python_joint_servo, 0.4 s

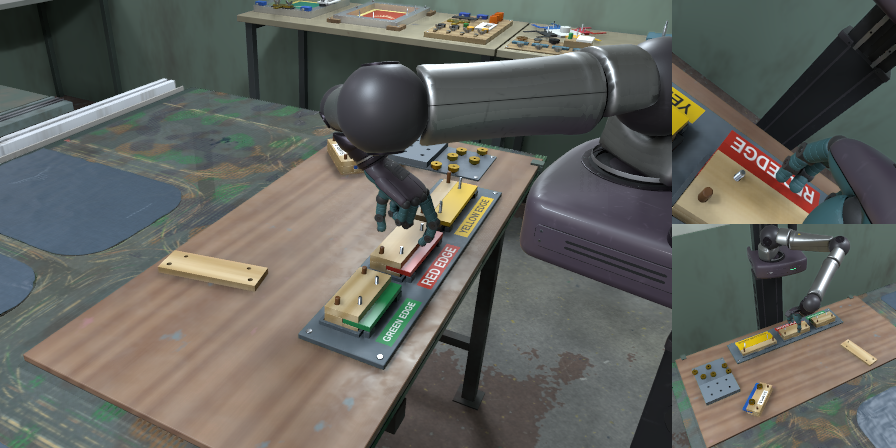R joints -54 90 -71 97 63 94 129, 397 17 61, -1 0 -100, -98 -19 1, 65, tips 15 6 125, 24 87 125, 6 86 125, -10 42 57, -22 41 52. Torso joints 780. Base. Camera -96 808 602, 55 -67 -50, -77 -64 1
arm.servo_j([-0.938, 1.574, -1.236, 1.696, 1.097, 1.639, 2.253])
arm.gripper.move(0.065)
arm.move_thumb(0.015, 0.006, 0.125)
arm.move_index(0.024, 0.087, 0.125)
arm.move_middle(0.006, 0.086, 0.125)
arm.move_ring(-0.010, 0.042, 0.057)
arm.move_little(-0.022, 0.041, 0.052)
torso.move(0.780)
base.move(0.000, 0.000, 0.000)

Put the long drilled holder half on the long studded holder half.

arm.servo_j([-1.105, 1.530, -1.307, 1.641, 0.942, 1.545, 1.989])
arm.gripper.move(0.070)
arm.move_thumb(0.015, 0.004, 0.125)
arm.move_index(0.024, 0.090, 0.125)
arm.move_middle(0.006, 0.089, 0.125)
arm.move_ring(-0.010, 0.040, 0.065)
arm.move_little(-0.022, 0.040, 0.057)
torso.move(0.777)
